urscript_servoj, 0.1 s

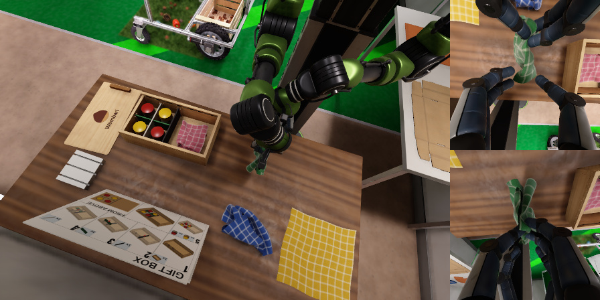R joints -3 8 94 43 -107 110, 463 -125 238, -23 0 -97, 0 -100 0, 0, tips 0 -6 146, 12 8 147, -12 6 148. L joints -48 -2 105 18 -64 130, 390 -125 238, 28 -1 -96, 0 -100 1, 34, tips 0 26 146, 12 -25 146, -12 -25 147. Torso joints 843. Base. Camera 776 -191 813, -41 -8 -91, -34 94 7
servoj([-0.0594, 0.1459, 1.6427, 0.7520, -1.8739, 1.9177]) # right
rq_move(255) # right
set_thumb([0.000, -0.006, 0.146]) # right
set_index([0.012, 0.008, 0.147]) # right
set_middle([-0.012, 0.006, 0.148]) # right
servoj([-0.8363, -0.0314, 1.8394, 0.3120, -1.1204, 2.2699]) # left
rq_move(186) # left
set_thumb([0.000, 0.026, 0.146]) # left
set_index([0.012, -0.025, 0.146]) # left
set_middle([-0.012, -0.025, 0.147]) # left
set_torso([0.843])
set_base([0.000, 0.000, 0.0000])

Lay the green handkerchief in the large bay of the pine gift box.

set_thumb([0.000, 0.004, 0.142]) # right
set_index([0.012, 0.000, 0.144]) # right
set_middle([-0.012, -0.004, 0.143]) # right
servoj([-0.8462, -0.0434, 1.8336, 0.2948, -1.0836, 2.2633]) # left
rq_move(185) # left
set_base([0.000, 0.000, 0.0002])
